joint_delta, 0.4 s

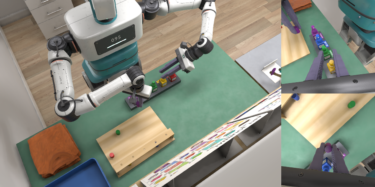R joints 87 19 -81 108 -91 98 138, 379 -29 126, 1 0 -100, -76 -65 -1, 21. L joints 70 77 -74 120 -50 71 -74, 307 164 148, -24 -71 -66, -95 32 0, 26. Torso joints 387. Base. Camera 836 -251 1178, -42 22 -88, 51 86 -3

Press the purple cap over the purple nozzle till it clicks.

R563480499600584487532479 L564281457418442458614514 T499 B500500500
